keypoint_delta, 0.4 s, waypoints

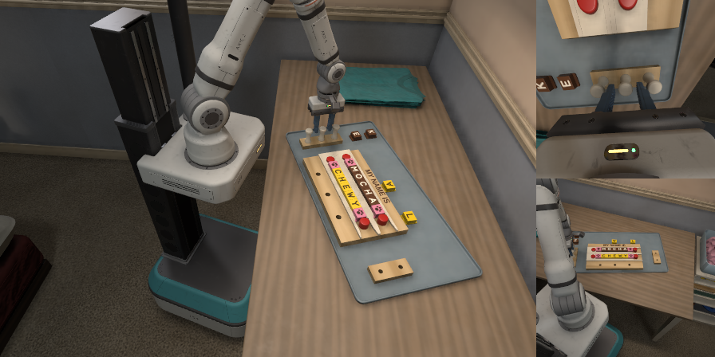R 195 754 990, 0 100 0, -97 0 -23, 38. Base. Camera 826, 0 71 70, 100 -1 0

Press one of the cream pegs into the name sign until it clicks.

R500503499476501495524501507 B500500500
